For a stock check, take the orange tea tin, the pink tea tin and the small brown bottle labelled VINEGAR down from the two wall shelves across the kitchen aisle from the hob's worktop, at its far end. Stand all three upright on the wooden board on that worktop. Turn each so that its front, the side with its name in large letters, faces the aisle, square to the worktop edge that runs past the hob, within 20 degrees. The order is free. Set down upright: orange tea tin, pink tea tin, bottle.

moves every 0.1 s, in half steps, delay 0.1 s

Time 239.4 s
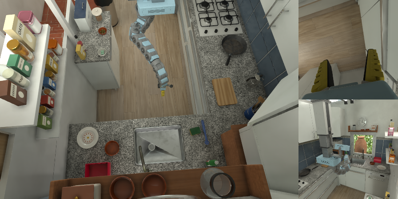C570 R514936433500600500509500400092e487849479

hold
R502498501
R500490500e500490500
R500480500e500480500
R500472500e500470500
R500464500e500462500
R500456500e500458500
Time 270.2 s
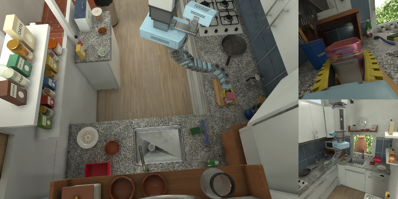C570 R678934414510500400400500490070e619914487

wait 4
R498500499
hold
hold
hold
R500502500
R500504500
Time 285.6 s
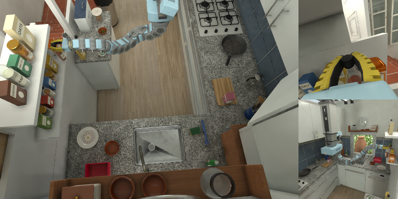C570 R311780453400501495495500600020e409821477

R544500504
R522498503
hold
hold
hold
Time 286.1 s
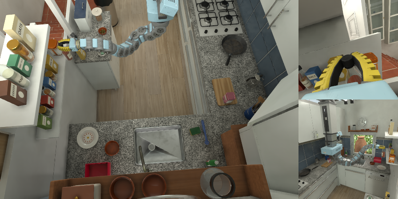C570 R322780454400501496496500600020e418825473

R501498498
hold
R505498493
R515502482
R530506465500502500500
R543510452500504500500
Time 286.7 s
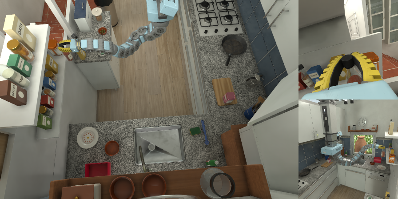C570 R325780451400500496496500600020e419825471

R554514440499506502500
R570522425
R582526411498504499500
R590526407498504499500
R593526409
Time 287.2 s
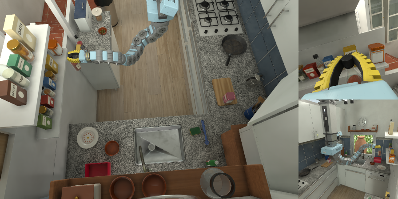C570 R343786431400500499499500600020e435830454

R596528409
R598530410
R599532411500500500500
R600534414500498500500
R599534415500496500500
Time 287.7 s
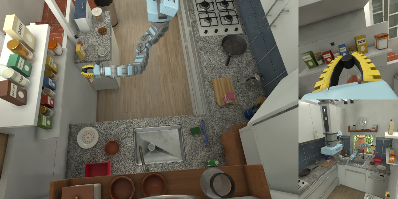C570 R369794407400500499499500600020e458836437

R601536419500494500500e577516474
R601536422498494499500
R603538423498492499500
R605538424500492500500
R604540429500490500500
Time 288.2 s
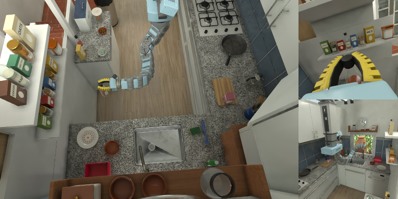C570 R398805385400500493493500600020e479842429

R606540433500490500500
R608542434501490498500
R609544435501488498500
R610544438500486500500
R610548441498484499500e559514503
